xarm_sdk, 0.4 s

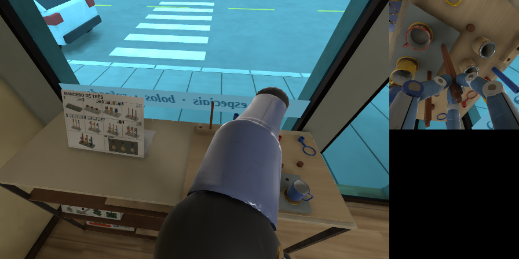R 401 30 230, 24 0 -97, 97 0 24, 9, tips 0 -12 147, 11 6 148, -12 5 147. Base. Camera 20 161 698, 69 9 -71, 12 -99 0
arm.set_servo_cartesian([401.2, 30.0, 230.4, 165.8, 0.1, 90.1])
arm.set_gripper_position(53)
arm.move_thumb(0.0, -11.9, 147.0)
arm.move_index(11.2, 5.6, 147.6)
arm.move_middle(-11.7, 5.1, 147.4)
base.move(0.0, 0.0, 0.0)

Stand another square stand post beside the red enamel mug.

arm.set_servo_cartesian([402.3, 28.5, 224.1, 165.9, 0.1, 90.1])
arm.set_gripper_position(0)
arm.move_thumb(0.0, -7.2, 145.4)
arm.move_index(-0.5, 1.0, 141.7)
arm.move_middle(-0.3, 0.4, 141.5)
base.move(0.0, -0.1, 0.0)
